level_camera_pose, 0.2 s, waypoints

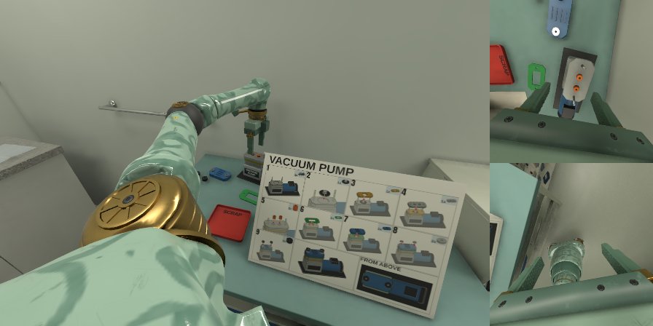R 399 332 -91, 0 100 0, 39 0 -92, 110. L 45 349 652, 0 100 -1, 51 1 86, 78. Base. Head 67 33. Camera 1356, 0 55 84, 100 0 0
R600583227500600500539500408110 L511587413500600499551501586078 B500500500 E500500

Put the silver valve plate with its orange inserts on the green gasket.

L511592416500600501551499586078
